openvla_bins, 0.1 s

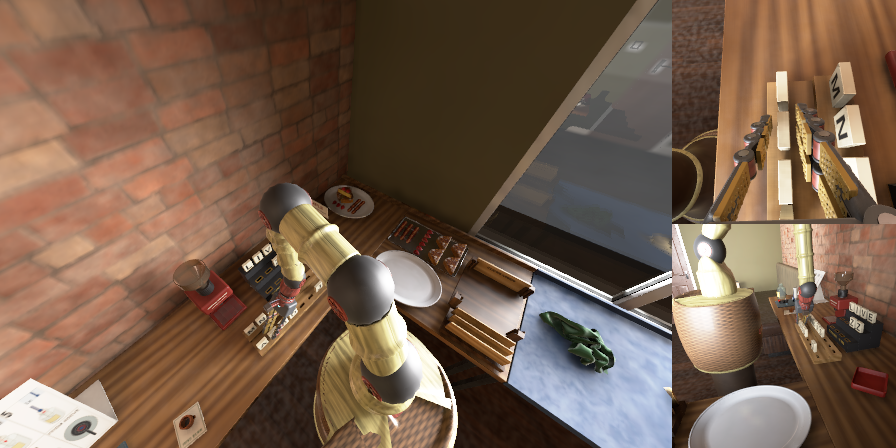R -262 435 911, -39 86 31, -76 -50 42, 29. Base. Camera 1043, 0 -65 -76

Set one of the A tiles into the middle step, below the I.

129 128 128 128 128 128 56 128 128 128
